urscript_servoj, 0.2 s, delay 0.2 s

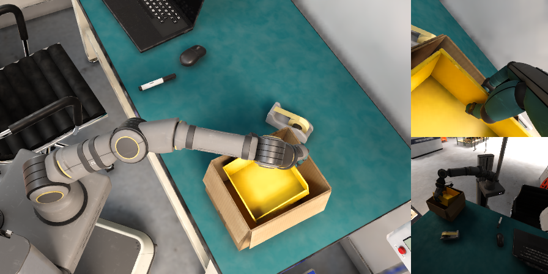R joints 55 54 -48 42 63 63 -46, 304 -581 204, 1 -6 -100, 70 -71 5, 0, tips 13 31 104, 17 43 106, 4 44 105. Torso joints 583. Camera -251 -437 1238, 47 8 -88, 30 -95 7
servoj([0.9513, 0.9446, -0.8371, 0.7374, 1.0941, 1.0918, -0.7951])
rq_move(255)
set_thumb([0.013, 0.031, 0.104])
set_index([0.017, 0.043, 0.106])
set_middle([0.004, 0.044, 0.105])
set_torso([0.583])

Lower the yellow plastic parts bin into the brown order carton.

servoj([0.9142, 0.9709, -0.7559, 0.9704, 1.1831, 0.9126, -0.9844])
set_thumb([0.014, 0.043, 0.099])
set_index([0.017, 0.035, 0.102])
set_middle([0.003, 0.041, 0.102])
set_torso([0.582])
